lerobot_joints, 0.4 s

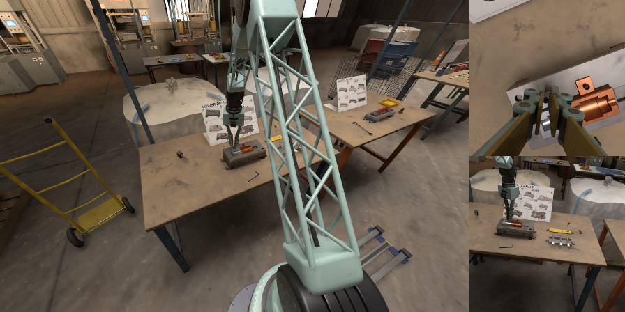R joints 13 45 97 0 38 15, 828 -187 113, 0 0 -100, -47 -88 0, 8. Torso joints 189. Base. Camera 56 174 775, 67 -32 -67, -43 -90 0
{"j1.pos": 13.3, "j2.pos": 45.1, "j3.pos": 96.7, "j4.pos": 0.4, "j5.pos": 38.0, "j6.pos": 14.7, "grip.pos": 4, "t1.pos": 188.8, "forward.pos": 0.0, "left.pos": 0.0, "turn_left.pos": 0.0}

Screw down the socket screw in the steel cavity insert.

{"j1.pos": 13.0, "j2.pos": 45.2, "j3.pos": 96.4, "j4.pos": 0.4, "j5.pos": 38.3, "j6.pos": -4.3, "grip.pos": 13, "t1.pos": 188.7, "forward.pos": 0.0, "left.pos": 0.0, "turn_left.pos": 0.0}
